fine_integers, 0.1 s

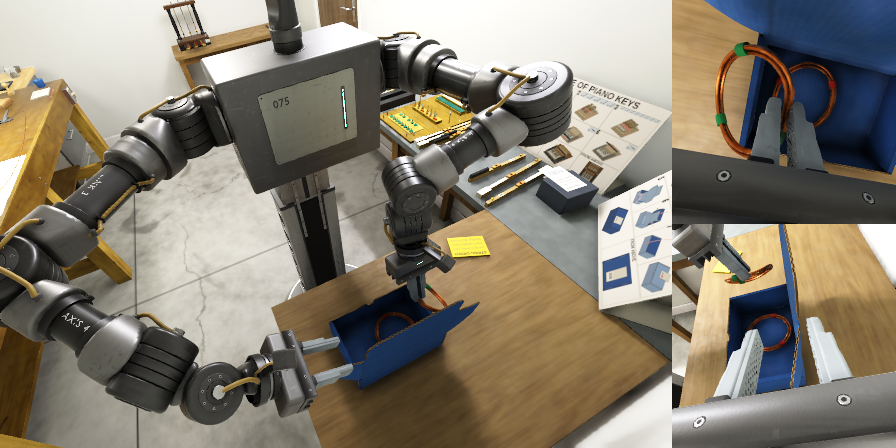R 549 -167 1085, 0 87 -50, 100 -2 -2, 41. L 475 62 991, 29 0 -96, -1 -100 0, 8. Base. Camera 752 -210 1632, -64 24 -73, 44 89 -10
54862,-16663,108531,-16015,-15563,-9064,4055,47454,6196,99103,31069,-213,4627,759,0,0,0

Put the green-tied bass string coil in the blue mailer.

54875,-16737,108540,-16012,-15559,-9072,4055,47119,342,99173,31060,-229,4637,0,-6,0,1
